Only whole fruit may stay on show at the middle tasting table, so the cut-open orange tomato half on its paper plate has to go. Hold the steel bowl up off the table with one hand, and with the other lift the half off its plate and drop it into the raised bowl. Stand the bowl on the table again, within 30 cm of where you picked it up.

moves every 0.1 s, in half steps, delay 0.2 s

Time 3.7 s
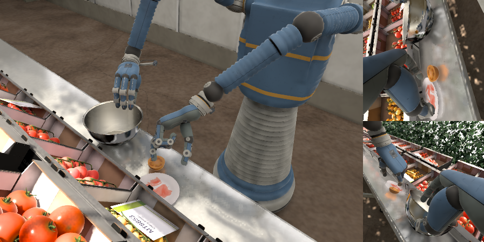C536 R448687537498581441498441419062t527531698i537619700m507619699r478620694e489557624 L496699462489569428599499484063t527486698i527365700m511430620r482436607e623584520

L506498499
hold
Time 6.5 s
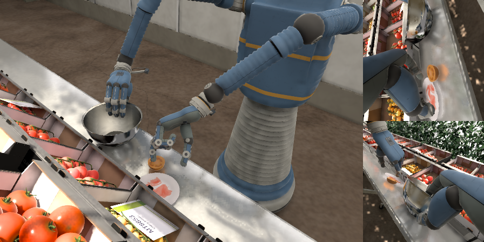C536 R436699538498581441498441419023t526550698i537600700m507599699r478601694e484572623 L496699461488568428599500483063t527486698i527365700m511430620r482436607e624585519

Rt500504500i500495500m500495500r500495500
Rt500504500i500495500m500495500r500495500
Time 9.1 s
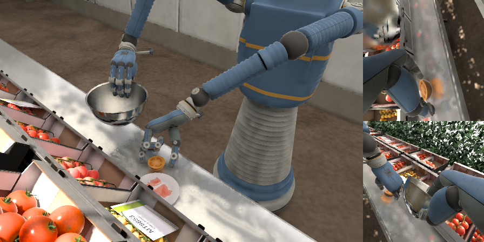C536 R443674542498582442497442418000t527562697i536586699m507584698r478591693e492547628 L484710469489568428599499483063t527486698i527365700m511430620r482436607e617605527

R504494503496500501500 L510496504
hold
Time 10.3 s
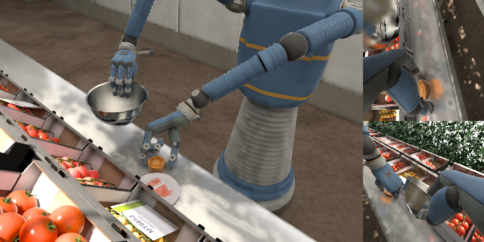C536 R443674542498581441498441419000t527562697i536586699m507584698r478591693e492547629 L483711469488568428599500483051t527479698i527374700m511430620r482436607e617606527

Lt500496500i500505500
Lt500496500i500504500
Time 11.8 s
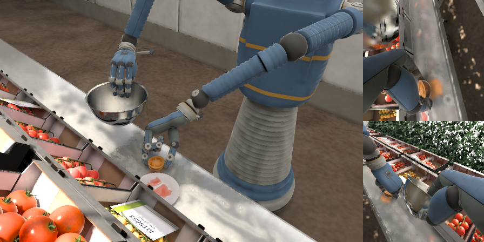C536 R443674542498581441498441419000t527562697i536586699m507584698r478591693e492547629 L483711469488568428599500483035t526468698i527384700m511431611r482435598e617606527

Lm500500495r500499496
L512496504m500499496r500499496
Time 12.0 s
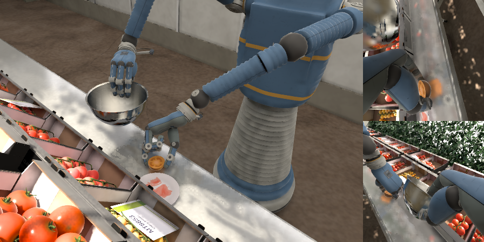C536 R443674542498581441498441419000t527562697i536586699m507584698r478591693e492547629 L483711469488568428599500483035t526468698i527384700m511431608r482435595e617606527

L514494504
Lm500498497r500498498
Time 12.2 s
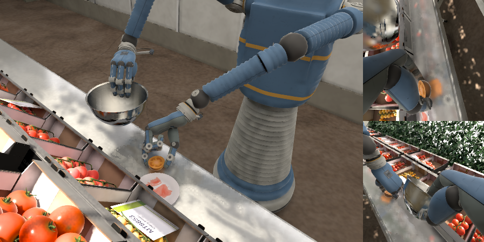C536 R443674542498581441498441419000t527562697i536586699m507584698r478591693e492547629 L483711469488568428599500483035t526468698i527384700m511431605r482434593e617606527

L514494502
hold
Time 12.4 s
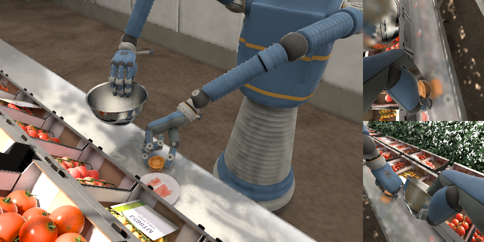C536 R443674542498581441498441419000t527562697i536586699m507584698r478591693e492547629 L483710469488568428599500483035t526468698i527384700m511430603r482433591e617606527

hold
hold
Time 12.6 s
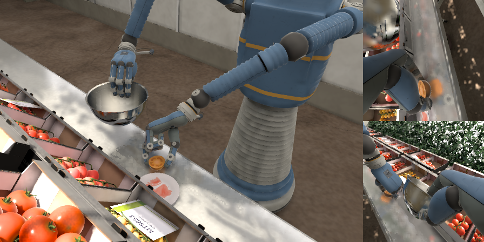C536 R443674542498581441498441419000t527562697i536586699m507584698r478591693e492547629 L484710469488568428599500483036t526468698i527384700m511428601r482432590e617605526

hold
L507488505
L505476507
L505452507
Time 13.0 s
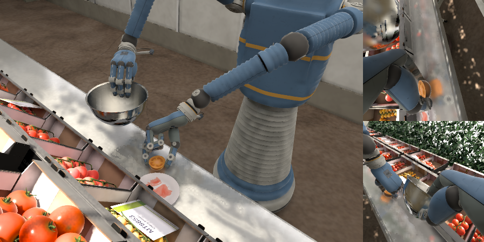C536 R443674542498581441498441419000t527562697i536586699m507584698r478591693e492547629 L484710469488568428599500483036t526468698i527384700m511428601r482432590e618605526

L509428507502500500500
L511400508508498501500
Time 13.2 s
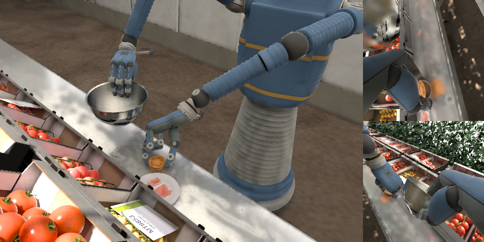C536 R443674542498581441498441419000t527562697i536586699m507584698r478591693e492547629 L484709469488568428599500483036t526468698i527384700m511428601r482432590e618604526

L515378508514498504500
L517362509521496507500e526408478
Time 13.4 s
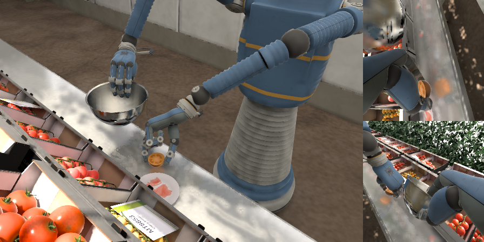C536 R443674542498581441498441419000t527562697i536586699m507584698r478591693e492547629 L483705470488568428599500483036t526468698i527384700m511428601r482432590e618600525

Rt502527490 L519354509529496509500e535410473
R511494496 L519352507533496509500e539418474
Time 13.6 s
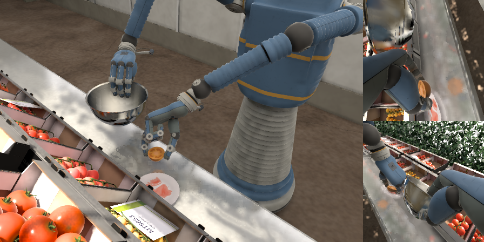C536 R443674542498581441498441419000t527562697i536586699m507584698r478591693e492547629 L483697470487570429599501483036t526468698i527384700m511428601r482432590e619593524

R518494489 L517352507535496512500e541428474
R534494475 L513350510535496512500e540442476
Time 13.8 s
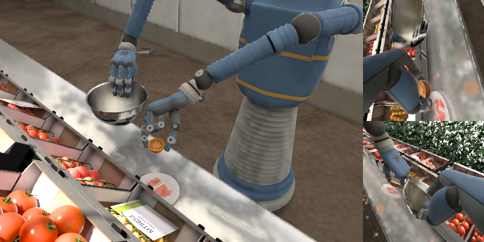C536 R443674542498581441498441419000t527562697i536586699m507584698r478591693e492547629 L484686471485573434599505484036t526468698i527384700m511428601r482432590e623584521

R551492461 L506350513534496513500e539462474
R573492447 L495354519534496513500e530484478
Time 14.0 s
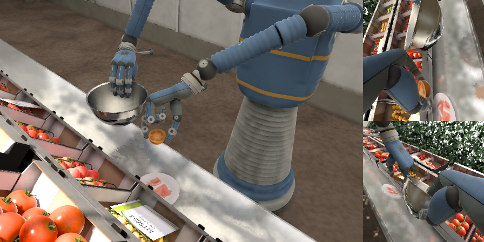C536 R444674542498581441498441419000t526562697i536586699m507584698r478591693e492547628 L485675471484579441599509485036t526468698i527384700m511428601r482432590e627576518

R587492433 L481364531534496513500e517510484
R599492424 L458388548534496513500
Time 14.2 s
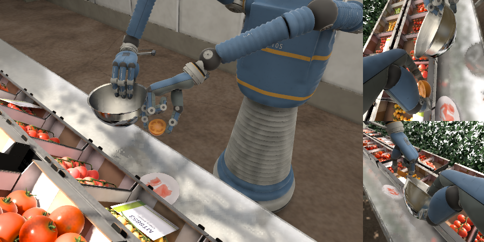C536 R447674539498581441498441419000t526562697i536586699m507584698r478591693e493546627 L485664473482583448598514488036t526468698i527384700m511428601r482432590e631570516

R599494422 L437422563532496513500
R590494429 L424478573528496513500
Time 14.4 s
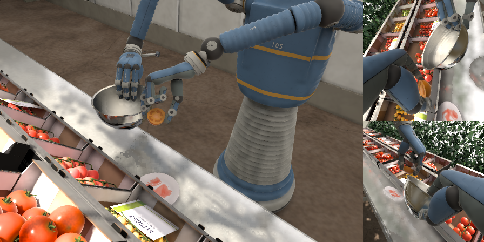C536 R453674534498581441497441419000t526562697i536586699m507584698r478591693e495545624 L483653475479587455598518490036t526468698i527384700m511428601r482432590e634567514

R578494439 L422528573522498512500
R559494457 L438576561
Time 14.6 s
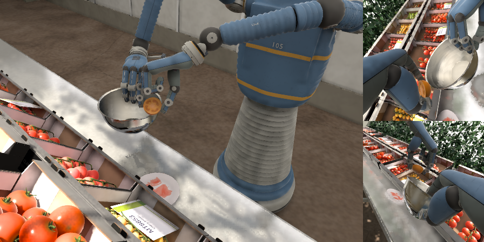C536 R461674528498581442497441419000t526562697i536586699m507584698r478591693e498543621 L479646479477590464597522493036t526468698i527384700m511428601r482432590e633569515

R541494470 L457606544507498507500e441608541
R527494484 L480622525e459608528
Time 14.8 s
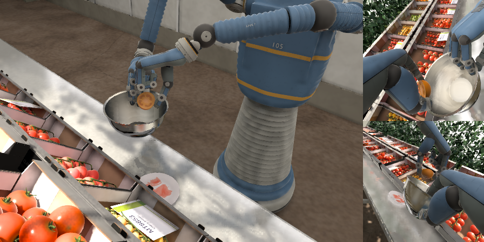C536 R467674522497581442497442419000t526562697i536586699m507584698r478591693e501542617 L472646485475592471597524496036t526468698i527384700m511428601r482432590e628574518

L494624515
L503612509
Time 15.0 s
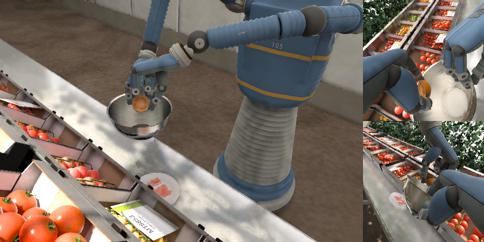C536 R471674519498581442497442419000t526562697i536586699m507584698r478591693e503542615 L467654489475593474597525497036t526468698i527384700m511428601r482432590e623580521

L507592505
R502494502496500499500 L507566505
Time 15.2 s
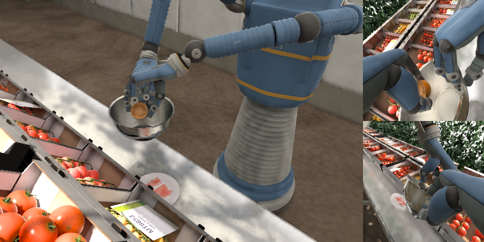C536 R472674518498581442498442419000t526562697i536586699m507584698r478591693e503541614 L466664491474593474597526497036t526468698i527384700m511428601r482432590e621587522

L509544507
L509522507
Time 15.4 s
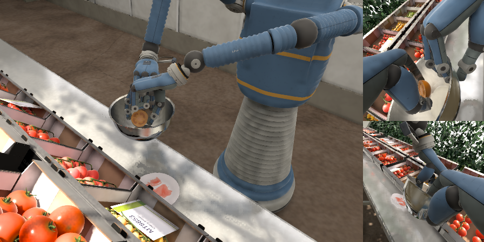C536 R472674518498581442498442419000t526562697i536586699m507584698r478591693e503542614 L465672490474593474596527498036t526468698i527384700m511428601r482432590e620591523

hold
hold
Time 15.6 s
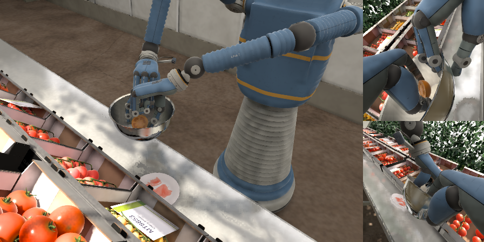C536 R472674518498581441497441419000t526562697i536586699m507584698r478591693e503542615 L465677491473593474596527497036t526468698i527384700m511428601r482432590e620594523

hold
hold
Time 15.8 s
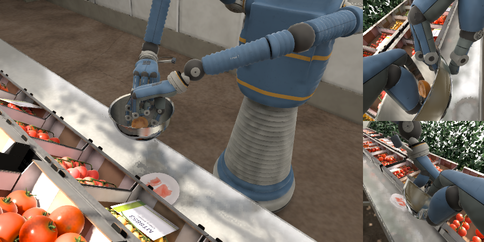C536 R472674518498581441497441419000t526562697i536586699m507584698r478591693e503542615 L465679491473593474596527497036t526468698i527384700m511428601r482432590e619595523

Lt500496500i500503500
Lt501500500i500501500
Lt500502500i500498500
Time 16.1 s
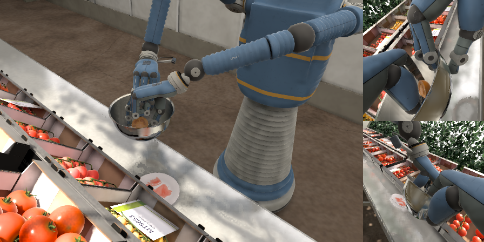C536 R472674518498581441497441419000t526562697i536586699m507584698r478591693e503542615 L465679491473593474596527497036t526468698i527384700m511428601r482432590e619595523

Lt500503500i500497500
Lt500503500i500496500
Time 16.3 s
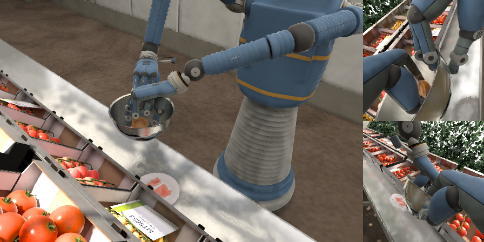C536 R472674518498581441497441419000t526562697i536586699m507584698r478591693e503542615 L465679491473593474596527497037t527469698i527383700m511428601r482432590e619595523

Lt500507500i500493500m500501505r500501504
Lt500510500i500490500m500502511r500502508
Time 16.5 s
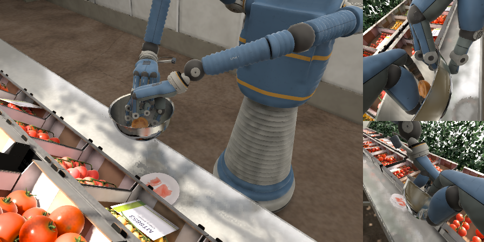C536 R472674518498581441497441419000t526562697i536586699m507584698r478591693e503542615 L465679491473593474596527497040t526471698i527381700m511428601r482432590e619595523

Lt500508500m500503512r500502508
Lt500504500m500501511r500501509
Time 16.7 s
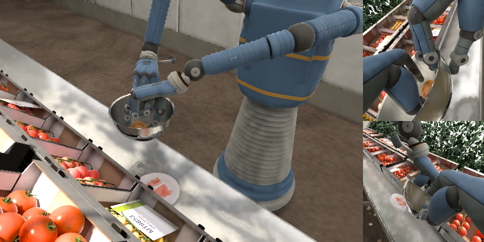C536 R472674518498581441497441419000t526562697i536586699m507584698r478591693e503542615 L465679491473593474596527497045t527474698i527377700m511429604r482432592e619595523

Lm500499508r500501508
Lr500501507
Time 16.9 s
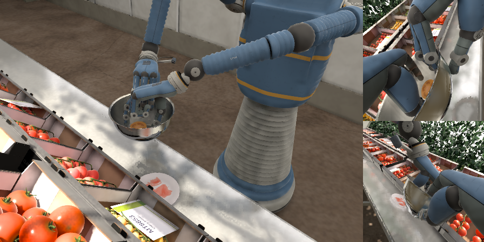C536 R472674518498581441497441419000t526562697i536586699m507584698r478591693e503542615 L465679491473593474596527497053t526480698i527371700m511431612r482434598e619595523

Lm500499503r500501504
L509488506
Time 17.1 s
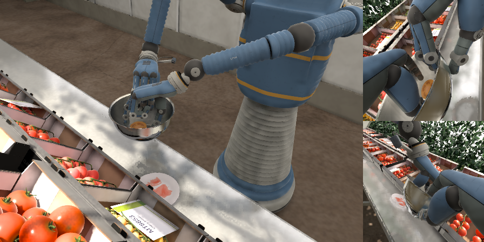C536 R472674518498581441497441419000t526562697i536586699m507584698r478591693e503542615 L465679491473593474596527497054t526480698i527371700m511430618r482435604e619595523

L509478506
L509456506
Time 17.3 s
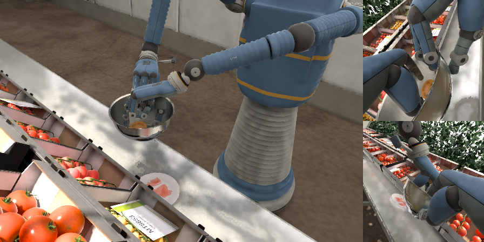C536 R472674518498581441497441419000t526562697i536586699m507584698r478591693e503542615 L465679491473593474596527497054t526480698i527371700m511430619r482435606e619595523

L507430507
L511400506
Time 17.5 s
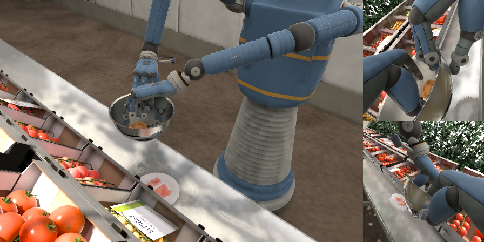C536 R472674518498581441497441419000t526562697i536586699m507584698r478591693e503542615 L465678490473593474596527497054t526480698i527371700m511430619r482435606e620594523

R504492503 L515372504e509458495
R502496502 L537366496
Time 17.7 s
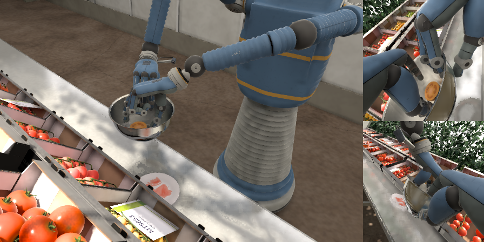C536 R472674518498581441497441419000t526562697i536586699m507584698r478591693e503542615 L465673490473593473596527497054t526480698i527371700m511430619r482435606e620592523

R500504500 L567376484
R496522499 L602406471
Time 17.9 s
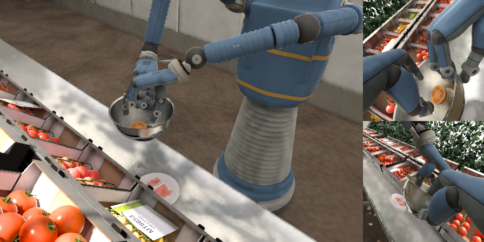C536 R472674518498581441497441419000t526562697i536586699m507584698r478591693e503542615 L466664490473592473596528497054t526480698i527371700m511430619r482435606e621586522

R490542496 L626438461e600430429
R485564496 L641464455e610442428
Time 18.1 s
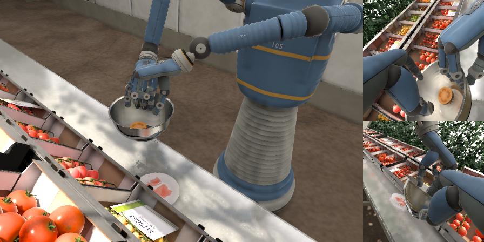C536 R472675518499581441497441419000t526562697i536586699m507584698r478591693e503542615 L471654489473592473596528497054t526480698i527371700m511430619r482435606e626578519

R483582495496500501500 L645480454e612458431
R485588496 L640488457e607468440
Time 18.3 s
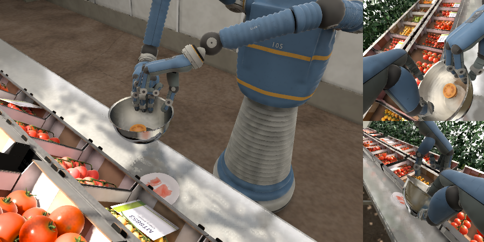C536 R471678518499581442497442419000t526562697i536586699m507584698r478591693e502545614 L480650485472592472596529497054t526480698i527371700m511430619r482435606e634568514

R490580498 L629490464e597482446
R496564501 L606492472
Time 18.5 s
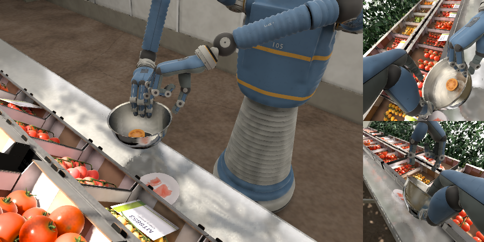C536 R469686517499581442498442419000t526562697i536586699m507584698r478591693e499551612 L491648481471592473596529497054t526480698i527371700m511430619r482435606e644561509

R500544502 L578494482
R502530502 L552498490
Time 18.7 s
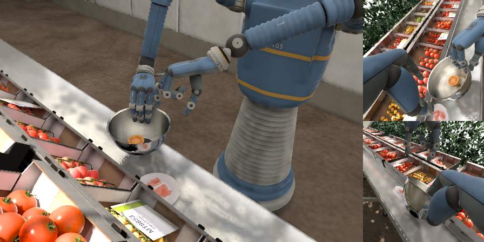C536 R468693517499581441498441419000t526562697i536586699m507584698r478591693e497558610 L501648478471592473596529496054t526480698i527371700m511430619r482435606e653556505

R502520502
R502514502498500502500
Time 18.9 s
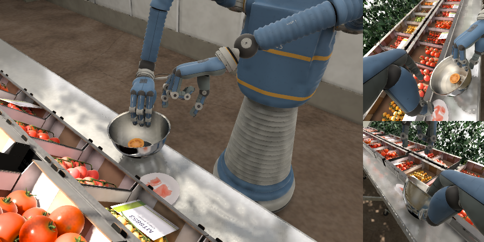C536 R468697517499581441498441419000t526562697i536586699m507584698r478591693e496563609 L507647476471592473596529497054t526480698i527371700m511430619r482435606e659554503

R504506503 L508500503500500498500
hold
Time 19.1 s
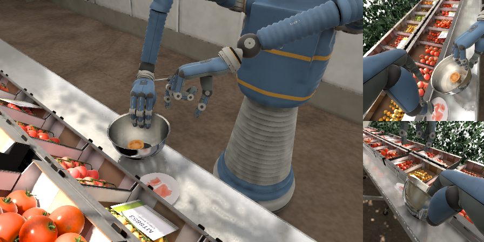C536 R468699517499581441498441419000t526562697i536586699m507584698r478591693e495565609 L509647476472592473596528497054t526480698i527371700m511430619r482435606e661554502

hold
hold
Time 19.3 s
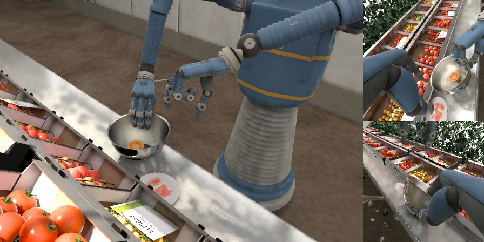C536 R468699517499580441498441420000t526562697i536586699m507584698r478591693e495566608 L509647476473592474596528497054t526480698i527371700m511430619r482435606e661554501

L505498505
R502498500502500500500t502520493i500487495m501497498r500499500
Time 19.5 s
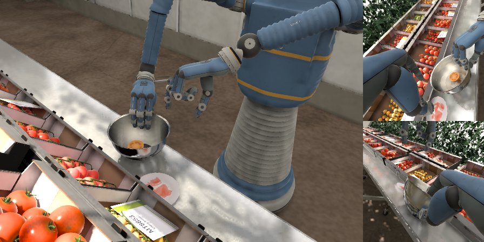C536 R468699517499580440498440420000t526562697i536586700m507584698r478591693e495566608 L509647476473592474596527497054t526480698i527371700m511430619r482435606e661554501

Rt500507498i500496499m500499500
Rt500499500i500501500m500501500r500501500
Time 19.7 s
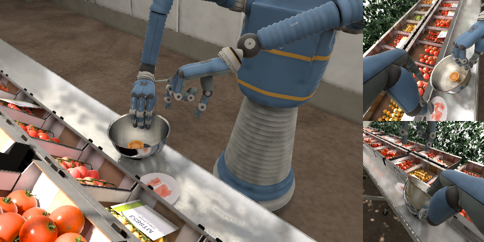C536 R468699517498580440498440420000t526562697i536586700m507584698r478591693e495566608 L509647475473593474596527497054t526480698i527371700m511430619r482435606e661555501

Rt500498500i500502500m500502500r500502500
Rt500497500i500503500m500503500r500504500
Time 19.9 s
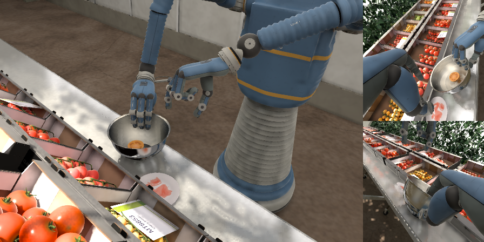C536 R468699517499581441498441419000t526561697i536587700m507585698r478591693e495566608 L509647476473593474596527497054t526480698i527371700m511430619r482435606e661555501

Rt500496500i500504500m500504500r500505500
Rt500487500i500514499m500510500r500513500
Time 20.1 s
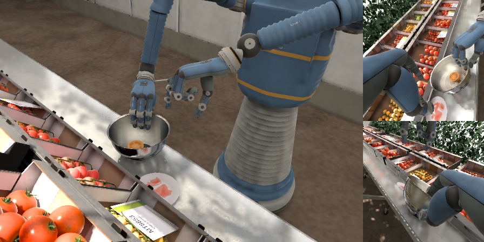C536 R468699517499581441498441419002t526560697i536589700m507587698r478593693e495566608 L509647476473593474596527497054t526480698i527371700m511430619r482435606e661555501

Rt500480501i500516499m500521501r500513500
Rt500481501i501518500m500521501r500514500
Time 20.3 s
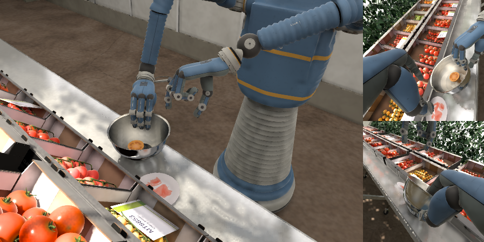C536 R468700517498581441498441419007t526558697i536591700m507589698r478596693e495566608 L509648476473593474596527497054t526480698i527371700m511430619r482435606e661555501

Ri501513500m500516501r500509500
Ri501508501
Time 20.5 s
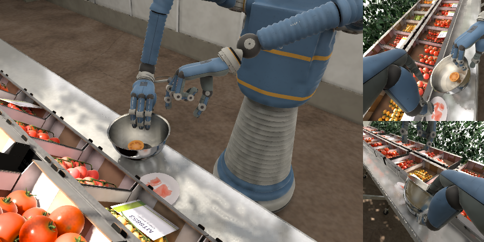C536 R468700517498581441498441419032t526545698i536603699m507602699r478606693e495566608 L509648476473593474596527497054t526480698i527371700m511430619r482435606e661555501

Ri500503500
hold
